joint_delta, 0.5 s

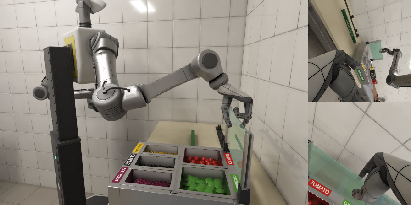R joints -25 49 47 106 42 -78 24, 280 -808 279, 1 -1 -100, 67 -74 2, 14, tips 15 29 134, 17 72 135, 7 46 79, -11 43 71. L joints -38 28 -33 138 87 -60 33, 99 -16 214, -55 -80 24, -68 59 43, 104, tips 9 10 133, 25 -112 135, 6 -113 135, -11 -113 131. Torso joints 903. Base. Camera -319 -1154 490, 58 79 -21, 81 -59 -1

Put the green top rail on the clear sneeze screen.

R494542542518539447513501t500500500i500500500m500501501r500500500 Lt500500500i500500500m500500500 B500500500
